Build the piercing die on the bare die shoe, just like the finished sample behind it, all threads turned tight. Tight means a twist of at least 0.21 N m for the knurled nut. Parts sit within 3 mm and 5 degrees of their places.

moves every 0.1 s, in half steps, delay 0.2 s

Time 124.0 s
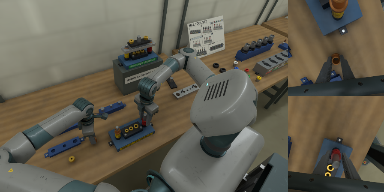C546 R512699392500600500568500426041e568635454 L443712369500600500523500403027e402631297

R507454504e501486498 L532444524e509466535
R516448514500502500500e523466508 L553422535e517454556
R535462533e557472513 L572410548e524446572
R555482555500504500500e595480520 L586408553
R576502575500506500500 L594412551
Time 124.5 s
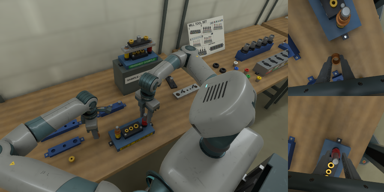C546 R514691394500600500567500426041e572629455 L451700375500600500523500403027e404623305

R590508590500508500537 L597414550
R596510596500508500500 L601416545
R596510596501506498500 L605422540
R596510596501506498500e659502481 L614440537e559458586
R593510598501508498500e653498472 L620458533e567464588
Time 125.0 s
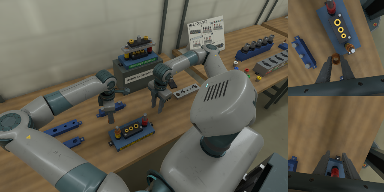C546 R532693413500600500563500423041e605630457 L472682386499600499523500403027e415612324

R595510598500508500500e648496464 L628478527e573476590
R596510596502508501500 L630490521e574490587
R594510596503508499500 L624498515e571494577
R594510596503508499500 L609500508
R594508596 L582500503
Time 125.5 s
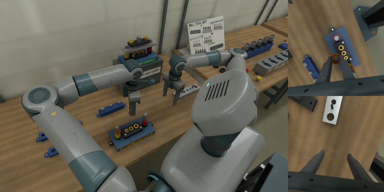C546 R554695435500600499559500419078e638630448 L500677392499600499523500403027e431606343

R594508596503506499500 L554500497
R594508596503508499500 L527498496
R592510595502508501500
R588508589502508501500
R578508580
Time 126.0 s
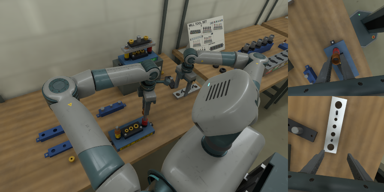C546 R575698456500600500554500416078e657629437 L512677392500600500523500403027e438606350

R558504558503504499500
R538502536
R518500517501502498500
hold
hold
